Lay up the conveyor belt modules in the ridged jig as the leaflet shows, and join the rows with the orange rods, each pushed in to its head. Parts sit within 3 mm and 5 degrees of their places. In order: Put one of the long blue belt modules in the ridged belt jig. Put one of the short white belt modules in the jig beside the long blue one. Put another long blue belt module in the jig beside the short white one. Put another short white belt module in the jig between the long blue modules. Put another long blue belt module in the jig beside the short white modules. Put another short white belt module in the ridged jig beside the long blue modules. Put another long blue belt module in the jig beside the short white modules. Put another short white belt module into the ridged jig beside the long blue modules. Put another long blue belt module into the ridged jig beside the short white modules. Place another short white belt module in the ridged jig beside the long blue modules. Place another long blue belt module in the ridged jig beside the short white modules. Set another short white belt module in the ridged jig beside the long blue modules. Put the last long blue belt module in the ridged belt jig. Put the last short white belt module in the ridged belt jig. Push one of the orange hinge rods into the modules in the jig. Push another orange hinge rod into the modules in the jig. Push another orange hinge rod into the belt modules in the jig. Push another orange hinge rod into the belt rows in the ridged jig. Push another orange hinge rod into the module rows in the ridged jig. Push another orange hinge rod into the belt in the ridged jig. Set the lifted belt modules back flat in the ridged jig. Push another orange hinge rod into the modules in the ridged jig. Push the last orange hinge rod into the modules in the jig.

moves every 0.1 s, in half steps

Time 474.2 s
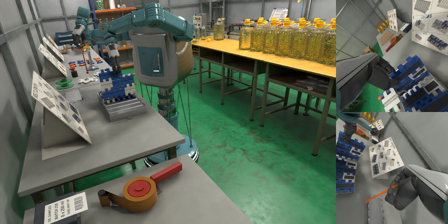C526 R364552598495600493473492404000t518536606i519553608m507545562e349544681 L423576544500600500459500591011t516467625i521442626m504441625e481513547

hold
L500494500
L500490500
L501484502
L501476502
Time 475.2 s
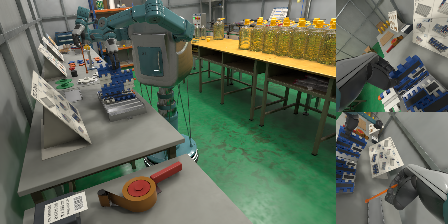C526 R364552598495600493473492404000t518536606i519553608m507545562e349544681 L423570544500600500459500591011t516467625i521442626m504441625e482509549

hold
hold
hold
hold
hold
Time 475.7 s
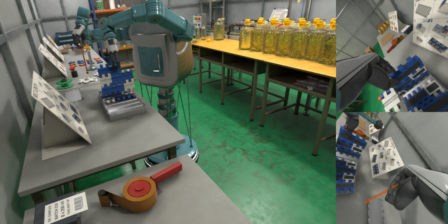C526 R364552598495600493473492404000t518536606i519553608m507545562e349544681 L423570544500600500459500591011t516467625i521442626m504441625e482509549

B497503506
B491508518
B483514530
B477519541
B471524551
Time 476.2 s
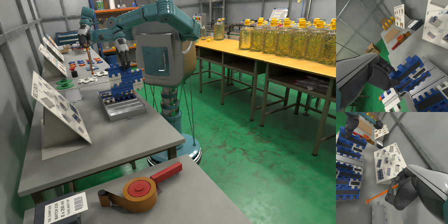C526 R377552590496600493481493402000t518536606i519553608m507545562e356544672 L441570542500600500451500587011t516467625i521442626m504441625e499509552

B466527560
B462530566
B460532571
B458533574
B457533575
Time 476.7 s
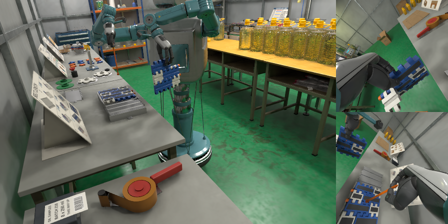C526 R423552574498600493507493401000t518536606i519553608m507545562e380544648 L496570544499600500430500572011t516467625i521442626m504441625e550509568

B458532574
B460531571
B464529565
B468526558
B473522549
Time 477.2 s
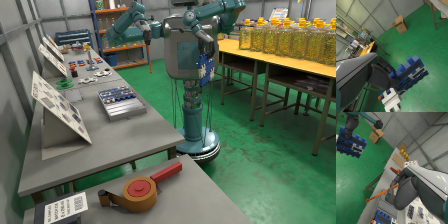C526 R471552571500600492533493406000t518536606i519553608m507545562e410544630 L549570560499600499414500551011t516467625i521442626m504441625e594509598

B478518539
B485513528
B492507516
hold
hold
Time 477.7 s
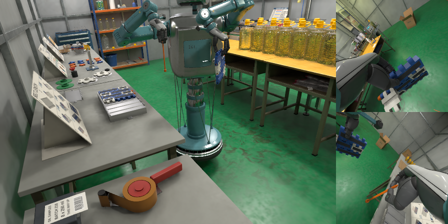C526 R487552572500600492541492409000t518536606i519553608m507545562e422544626 L567570570500600499410500543011t516467625i521442626m504441625e608509611

hold
hold
hold
hold
hold
